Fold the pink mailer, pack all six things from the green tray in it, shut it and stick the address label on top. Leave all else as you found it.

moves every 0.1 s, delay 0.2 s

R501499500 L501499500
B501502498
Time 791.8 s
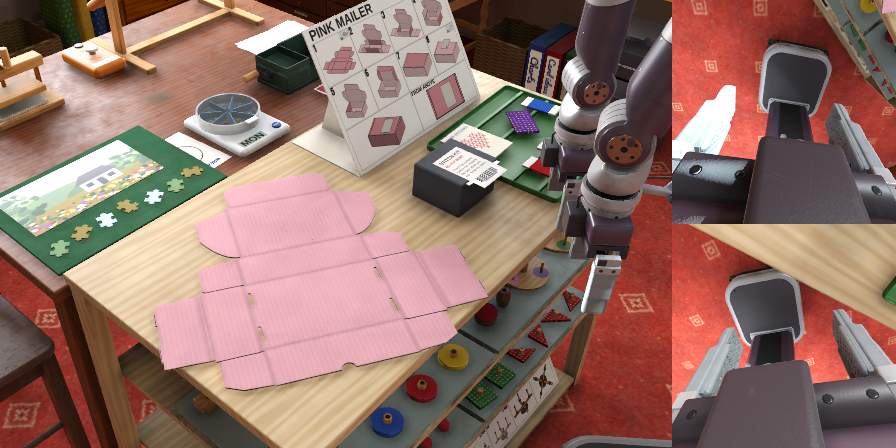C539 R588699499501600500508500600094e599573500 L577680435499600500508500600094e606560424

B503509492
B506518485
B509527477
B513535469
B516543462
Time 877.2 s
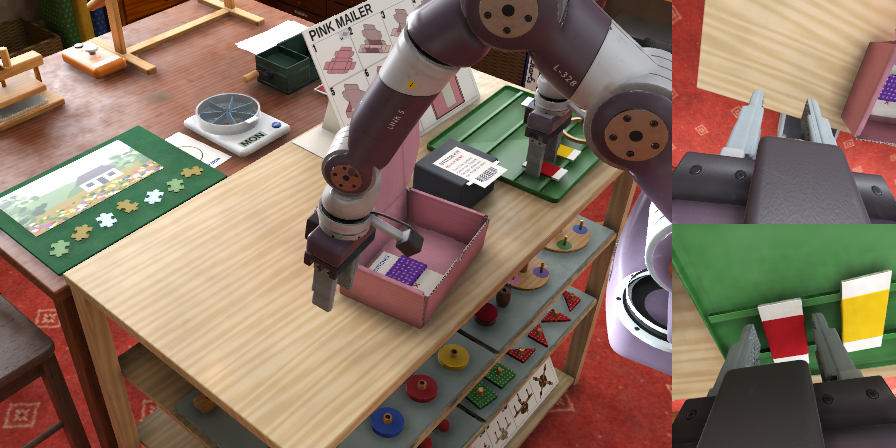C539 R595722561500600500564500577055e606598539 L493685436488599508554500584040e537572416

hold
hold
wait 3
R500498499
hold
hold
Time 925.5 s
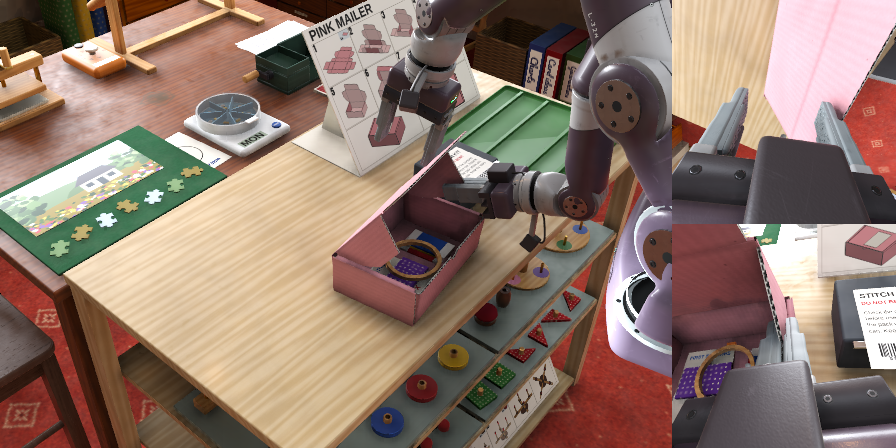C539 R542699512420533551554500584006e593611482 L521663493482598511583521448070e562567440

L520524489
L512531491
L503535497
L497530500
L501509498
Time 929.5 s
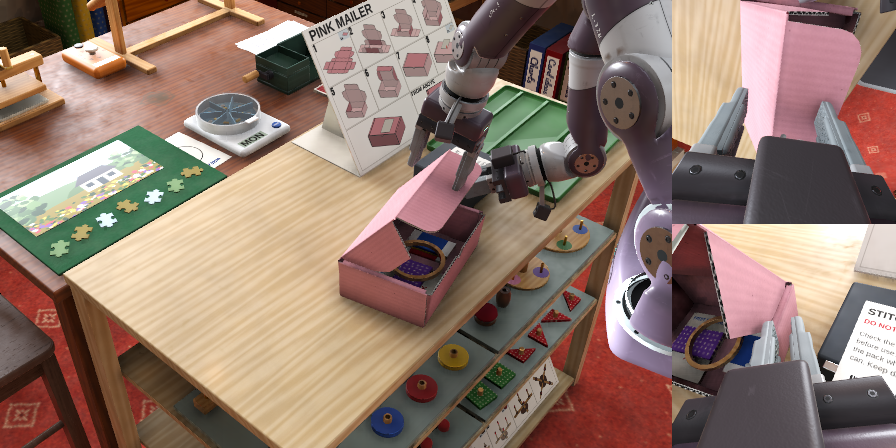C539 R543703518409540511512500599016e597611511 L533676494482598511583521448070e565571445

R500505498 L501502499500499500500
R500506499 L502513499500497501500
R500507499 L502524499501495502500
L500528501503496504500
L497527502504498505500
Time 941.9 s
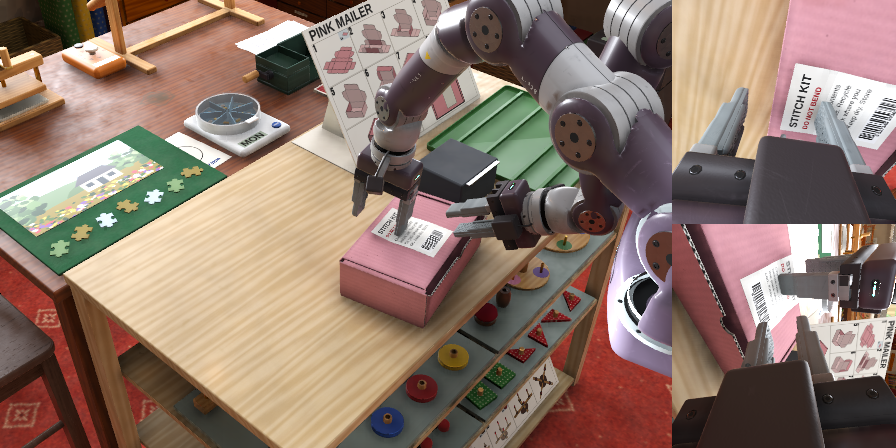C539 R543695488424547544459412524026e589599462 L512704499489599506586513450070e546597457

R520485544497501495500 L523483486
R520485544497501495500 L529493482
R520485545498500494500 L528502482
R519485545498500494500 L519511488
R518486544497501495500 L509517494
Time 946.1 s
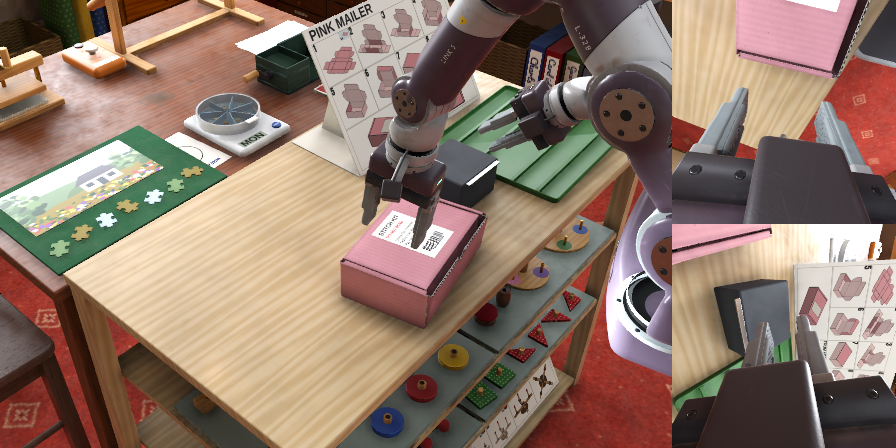C539 R559682526434565538444424533026e608577498 L515680463488599507586514450070e552567431

hold
hold
hold
hold
hold
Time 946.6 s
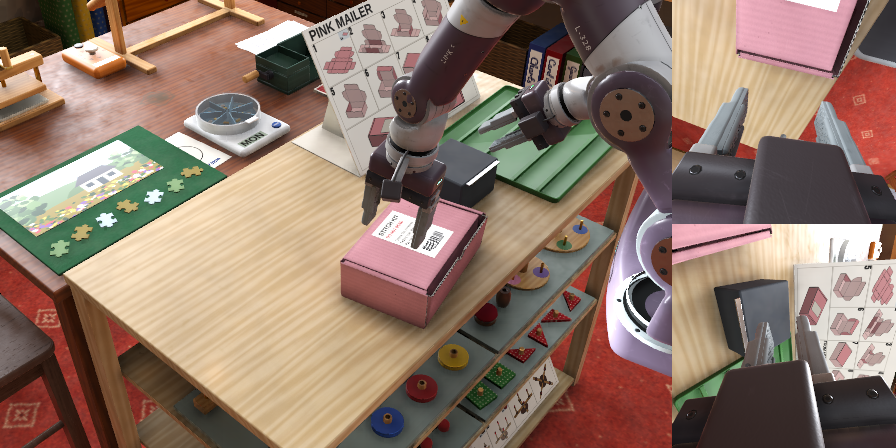C539 R559682526434565538444424533026e608577498 L515680463488599507586514450070e552567431

done
